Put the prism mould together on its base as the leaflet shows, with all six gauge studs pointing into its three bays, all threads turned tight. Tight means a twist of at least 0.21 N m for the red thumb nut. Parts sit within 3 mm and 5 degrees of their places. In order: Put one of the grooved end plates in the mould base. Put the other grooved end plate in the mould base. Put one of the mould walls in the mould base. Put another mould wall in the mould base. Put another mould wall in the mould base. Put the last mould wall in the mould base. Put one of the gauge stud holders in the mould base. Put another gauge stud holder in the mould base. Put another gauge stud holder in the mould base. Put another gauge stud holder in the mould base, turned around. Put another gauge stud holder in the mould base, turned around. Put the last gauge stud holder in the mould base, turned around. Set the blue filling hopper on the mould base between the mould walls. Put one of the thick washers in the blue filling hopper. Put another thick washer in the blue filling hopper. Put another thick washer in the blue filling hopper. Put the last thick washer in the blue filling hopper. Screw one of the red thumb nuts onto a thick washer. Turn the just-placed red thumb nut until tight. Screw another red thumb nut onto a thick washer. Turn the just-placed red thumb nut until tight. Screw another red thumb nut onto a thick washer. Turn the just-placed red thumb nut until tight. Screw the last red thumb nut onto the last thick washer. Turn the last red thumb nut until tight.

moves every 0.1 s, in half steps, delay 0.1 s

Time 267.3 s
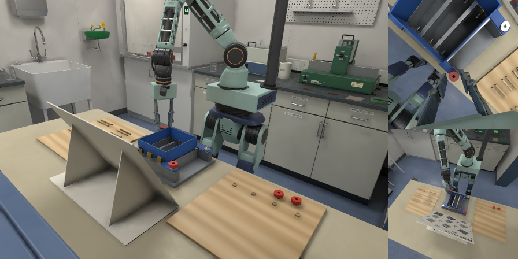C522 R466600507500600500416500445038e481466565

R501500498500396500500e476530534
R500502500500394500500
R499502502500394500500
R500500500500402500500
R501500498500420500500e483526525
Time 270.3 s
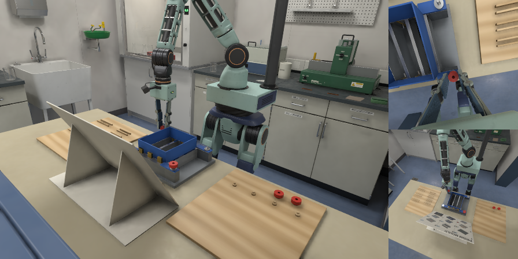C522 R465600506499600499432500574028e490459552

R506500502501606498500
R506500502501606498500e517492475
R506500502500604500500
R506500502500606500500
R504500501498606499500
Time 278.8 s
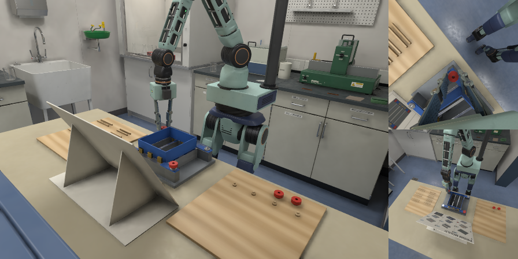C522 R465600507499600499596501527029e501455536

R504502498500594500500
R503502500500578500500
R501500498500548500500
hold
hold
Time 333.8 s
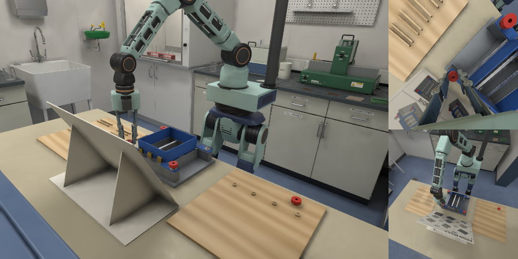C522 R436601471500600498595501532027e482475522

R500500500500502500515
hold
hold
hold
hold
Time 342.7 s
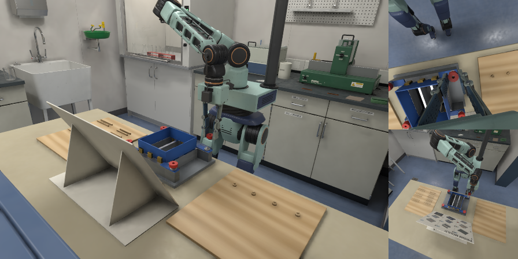C522 R514593471500600498583499444029e467487537

R502510501
R500504500
hold
hold
hold
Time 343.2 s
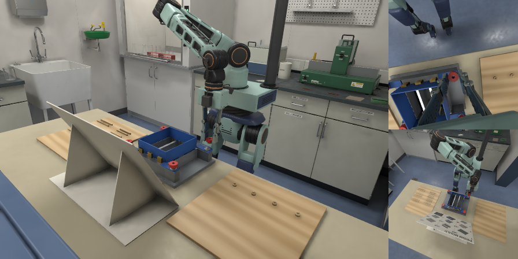C522 R514595471499600498582500443029e467488536

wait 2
R497502497501500498500
R494504495
R494506495
R494506495
R492506493
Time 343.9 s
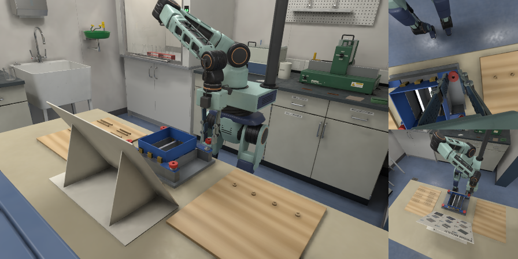C522 R513596470500600499582499443029e466489535

R494508495
R497510497503500500500
R498510499
R500510500500500500500
R500510500
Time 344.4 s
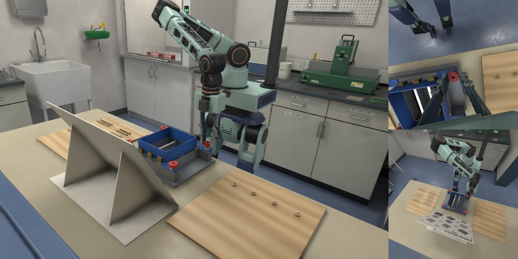C522 R511599469500600500582500443029e466491534

R500508500
R500500500
hold
hold
hold
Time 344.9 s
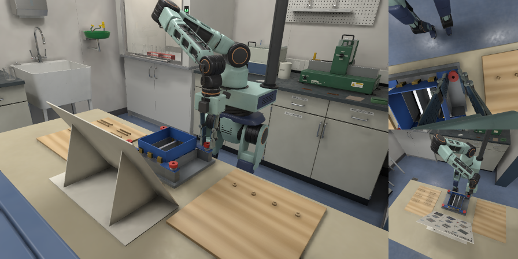C522 R511600470500600500582500443029e466491534

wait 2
R500500500500514500500
R500500500500534500500
R500500500500562500500
R500500500500586500500e514478496
R500500500500600500500
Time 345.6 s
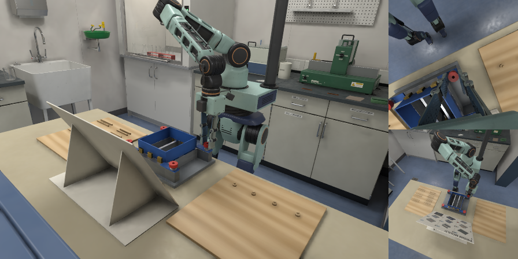C522 R512600470500600500550500413029e468487533

R500500500500600500500e518474494
R500500500500576500500
R499500502500550500500
R499500502500538500500
R499500502500534500500
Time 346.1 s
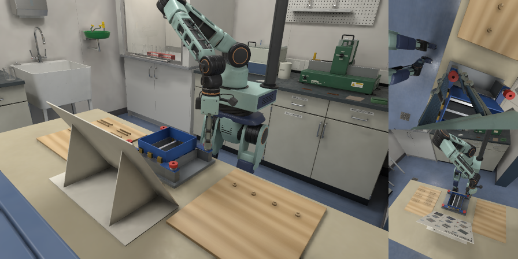C522 R512600469500600500487500401029e472481531

R499500502500534500500
R499500502500540500500e507492498
R499500502500566500500
R499500502500594500500
R499500502500606500500e529470491
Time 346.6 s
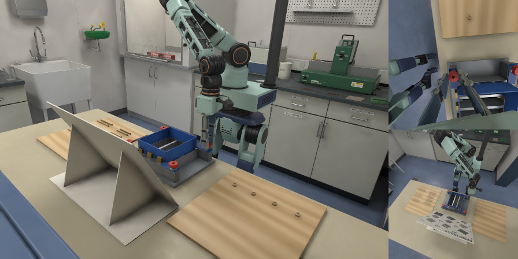C522 R512600469500600499435500424029e477476530

R499500502500606500500
R500500503500608500500
R500500503501606498500e536470489
R500500503501608498500
R500500503501606498500e537474487
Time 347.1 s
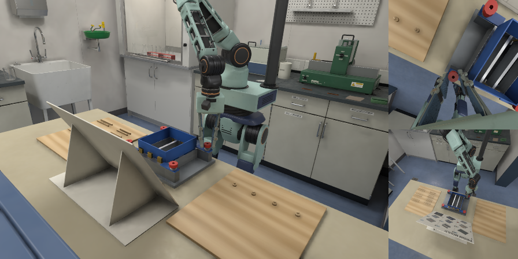C522 R511600469500600499401500515029e487468527

R500500503501606498500
R500500503501602498500e535480487
R500500503501578498500
R500500503500552500500
R503500503500536500500
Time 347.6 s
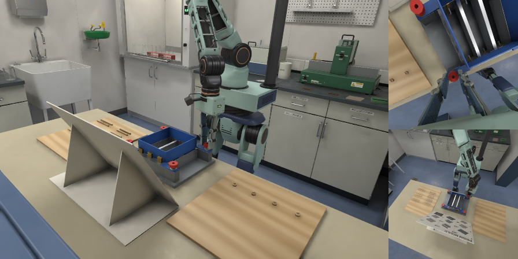C522 R511600469500600499442501582029e495462524

R502500501501534498500e508496497
R502500501501536498500
R502500501500540500500
R503500503500566500500e522490493
R503500503500592500500
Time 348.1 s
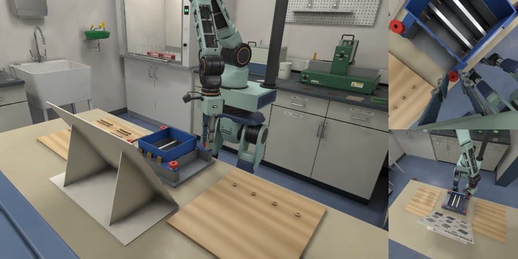C522 R511600469500600499492501600029e500460522

R503498503500604500500
R502498501501606498500e533488489
R502496501501606498500
R502496501500604500500
R502494501502594501500e531490492
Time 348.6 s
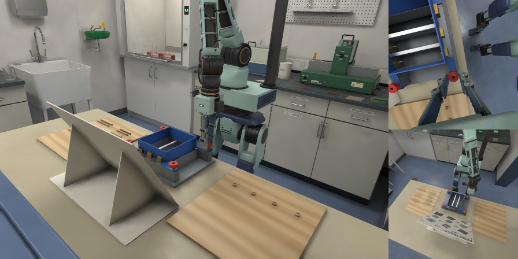C522 R511600469500600499574501568029e510457519

R502494501503580500500e532492490
R500494500500546500500
R500494500500516500500
hold
hold
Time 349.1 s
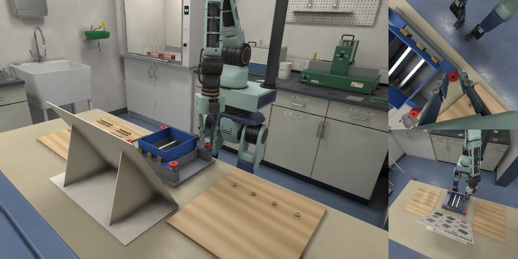C522 R511600469500600500594500535029e514456517

R500500500
hold
hold
hold
R500496500500486500510
R500494500500466500509
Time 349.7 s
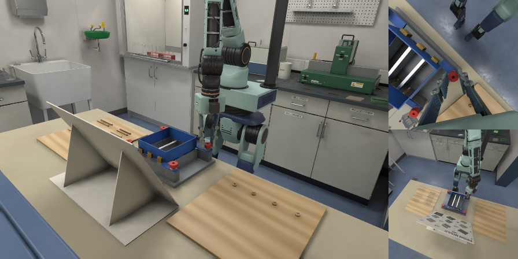C522 R511600469500600500593500536029e514456517

R500496500500436500500
R502500501500412500500
R500502500500400500500e465510513
R500500500500398500500
R500500500500394500500
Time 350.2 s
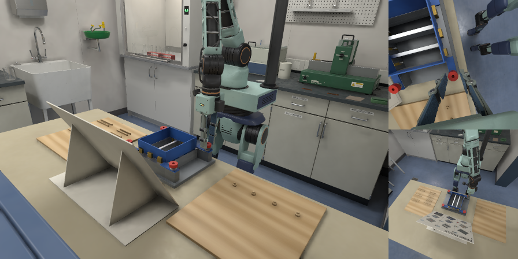C522 R511599469500600500535500594038e507458520

R500500500500394500500e460514513
R500502500500392500500
R499502502500392500500
R502502501501392498500e457520513
R500500500500392500500
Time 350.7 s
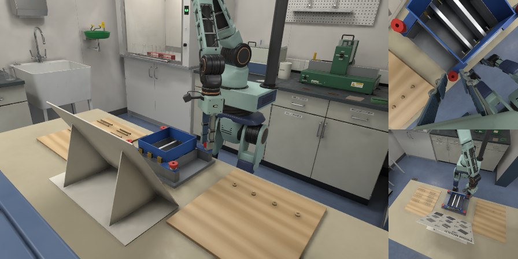C522 R511599470500600500446500584038e497462524

R498500499500396500500e459524514
R503500500500394500500
R500502500500394500500
R500502500500394500500e457530513
R500500500500394500500
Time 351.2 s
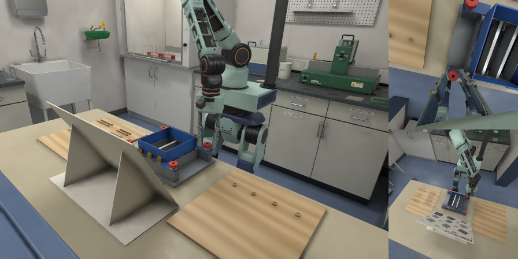C522 R511599470500600499400500499038e486469527

R500500500500392500500
R500502500500394500500e461534511
R501502498500394500500
R500502500500394500500
R500500500500392500500e468536510
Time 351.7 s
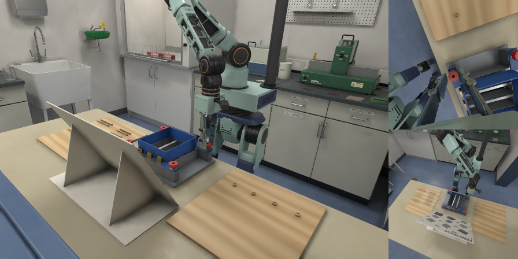C522 R511600469500600499449500414038e476477530

R500500500500394500500
R500500500500394500500e472534508
R500500500500392500500
R500502500500396500500
R500502500499404502500e482530506
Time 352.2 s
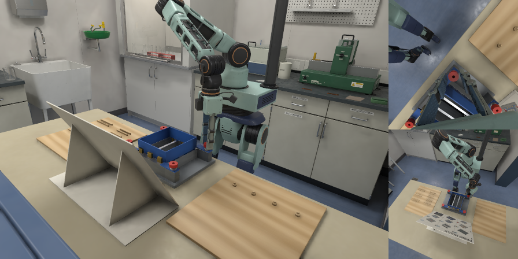C522 R511600470500600500547500412038e469486533

R500500500500420500500
R500500500500454500500
R500500500500486500500
hold
R500500500500500500500
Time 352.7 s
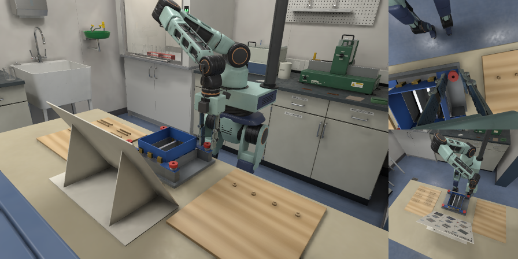C522 R511600470500600500583500444038e467490533

R500500500500502500480
R500500500500516500500
R500500500500534500500
R500500500500562500500e508486497
R500500500500586500500
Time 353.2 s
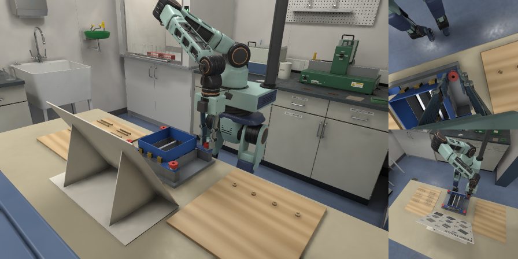C522 R511600469500600500564500424028e468488533

R500500500500600500500
R500500500500604500500e521472494
R500500500500608500500
R500500500500608500500
R500500500500608500500e526470491
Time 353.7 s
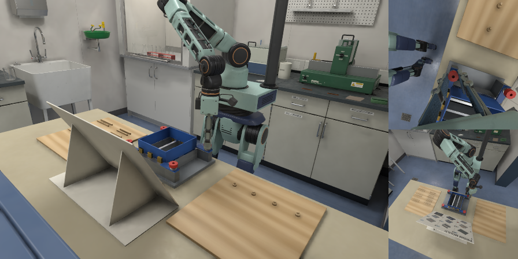C522 R511600469500600499471499404028e475479531

R500500500500606500500
R500500500500608500500
R500500503500608500500e536468489
R500500503501606498500
R500500503501602498500
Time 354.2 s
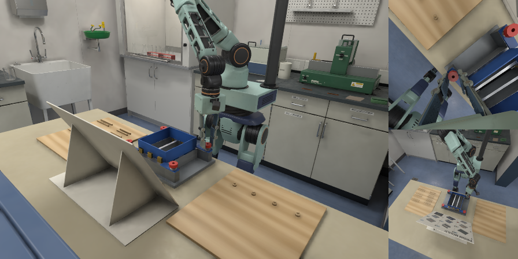C522 R511600469500600499403500475028e483470528

R502500501502576501500e526482488
R500500500502548501500
R500500500500538500500
R500500500500536500500
R500500500500536500500
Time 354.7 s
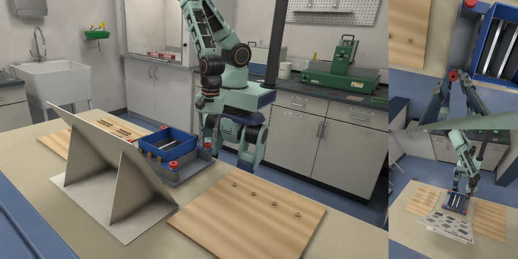C522 R511600469500600499404500527027e489467526

R500500500500540500500
R500500500500564500500
R500500500500590500500e532482488
R500500500501604498500
R500500500501608498500
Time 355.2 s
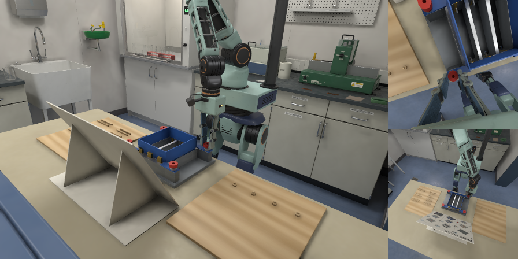C522 R511600469500600499444501583027e496462523

R499500502502606501500e539484486
R499500502502606501500
R499500502500608500500
R499500502502606501500
R499500502502606501500e533490486
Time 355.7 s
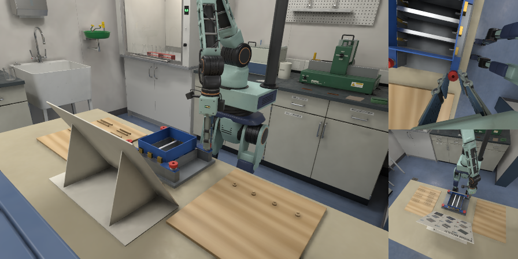C522 R512600469500600499550501587027e507458519

R500500503502606501500
R500500503502596501500
R500500503503580500500e536494486
R500500503503546500500
R500500503502514501500
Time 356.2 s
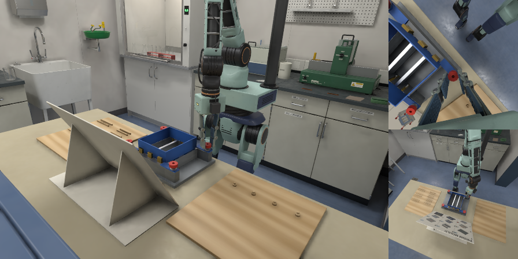C522 R512600469500600499593500536027e515456517

hold
hold
R500500503501484498511
R500500503501464498500
R499500502500436500500
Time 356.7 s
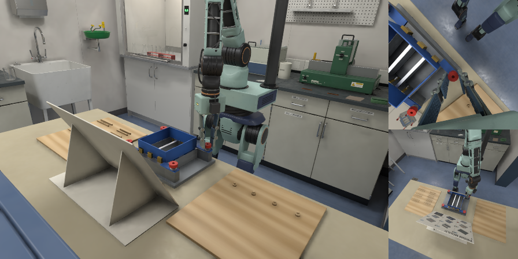C522 R511600470501600500589500546037e514456517

R500500500500412500500
R500500500500400500500
R498500499500396500500e467510511
R500502500500394500500
R501500498500392500500e460512513
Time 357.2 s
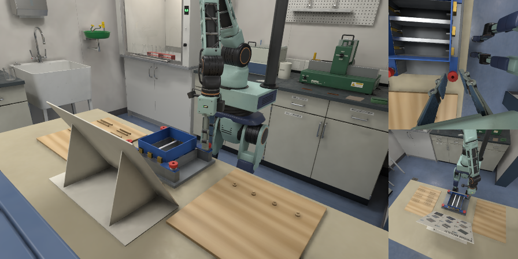C522 R511600470500600500505500600038e506458520

R501500498500392500500
R498500499498396499500
R500502500500396500500e460518516
R500500500500394500500
R500500500500394500500
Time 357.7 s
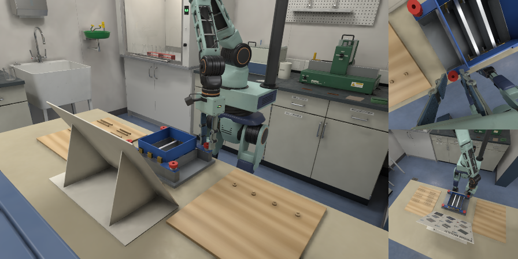C522 R511600469500600500417500556038e496463523

R500500500500394500500e459522514
R502502501500394500500
R500502500500394500500
R500500500500392500500e457530513
R500500500500394500500
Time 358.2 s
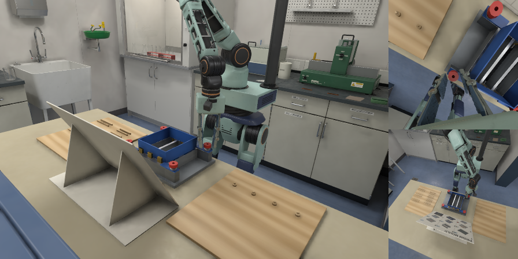C522 R512600469500600499405500468038e484470527

R500500500500394500500
R500500500500394500500e464534514
R500500500500394500500
R500500500500392500500
R501500498500394500500e469534508
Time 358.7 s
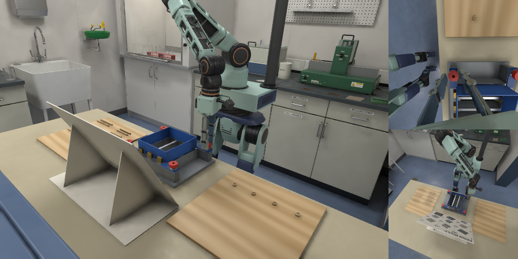C522 R511600470500600500479500402038e475478530

R500502500500396500500
R500502500500394500500e472536508
R500500500500394500500
R500500500500404500500
R500500500500420500500
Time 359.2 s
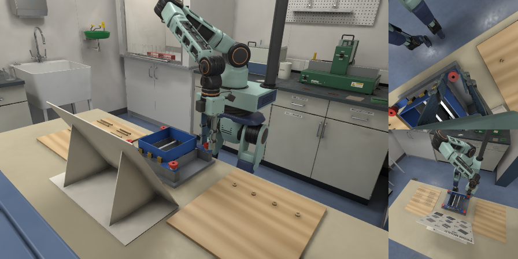C522 R511600470500600500569500427038e469487532

R500500500500452500500e489516504
hold
hold
R500500500500500500500
hold
hold
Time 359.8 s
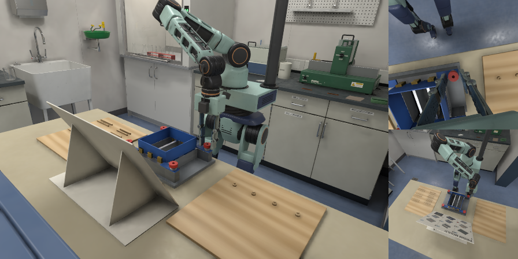C522 R511600470500600500583500444038e467489533

R500500500500516500480
R500500500500536500500
R503500500500562500500
R500500500500586500500e515478495
R500500500500600500500
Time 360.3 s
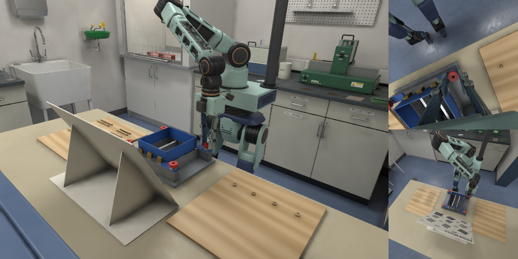C522 R511600469500600500549500413029e470485532

R500500500500604500500e522470493
R500500500500608500500
R500500500500606500500e528470492
R500500500500606500500
R500500500500608500500
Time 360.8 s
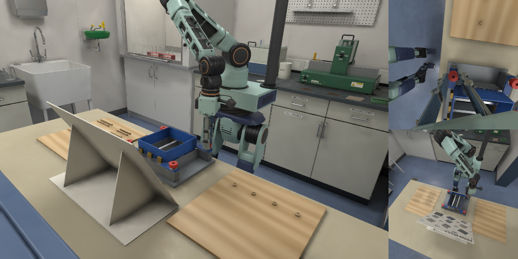C522 R511600469500600499452499412029e477476530

R499500502500606500500e532470488
R500500503500608500500
R500500503501606498500
R500500503503602500500e535476487
R500500503503576500500
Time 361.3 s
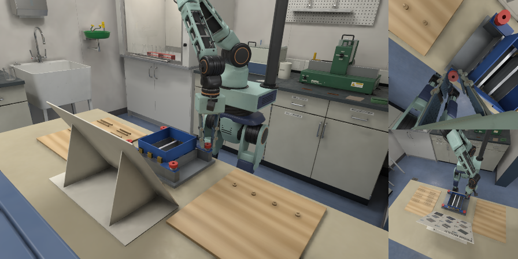C522 R511600469500600499400500501029e487468526

R500500503501548498500
R500500503500538500500
R500500503500536500500
R500500503501534498500
R500500503501540498500e510494495
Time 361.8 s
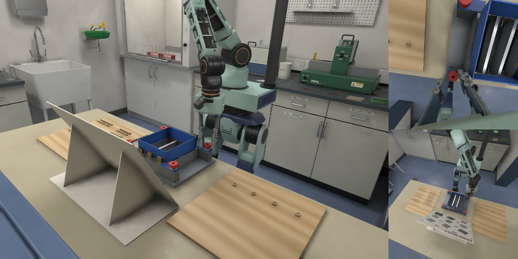C522 R511600469500600499407500537029e492465525

R500500503500566500500
R500500503500588500500e528484489
R500500503500574500500
R500500503500550500500
R500500503500538500500
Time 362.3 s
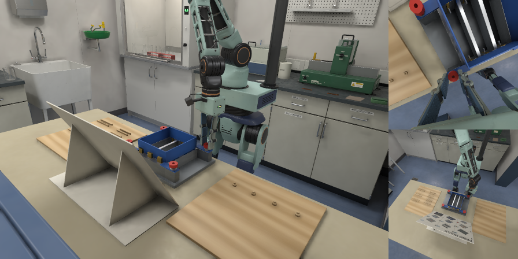C522 R511600469500600499442500582029e498461522

R500500503501534498500
R500500503501534498500
R502500501500540500500
R502500501500566500500
R500500503500592500500e529490491
